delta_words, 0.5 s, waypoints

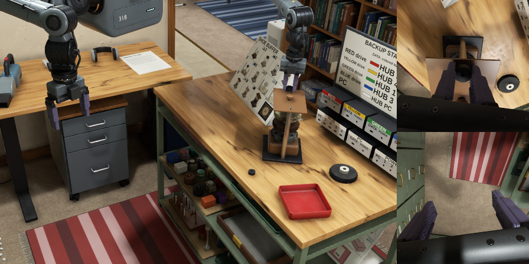R -348 704 1156, 0 100 0, 66 0 75, 94. L 392 839 1660, 0 100 0, 96 0 -27, 26. Base. Camera 1099, 2 54 84, 100 -3 0

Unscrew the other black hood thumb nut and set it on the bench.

R right 0 L right 1 up 2 ccw 68 close 26
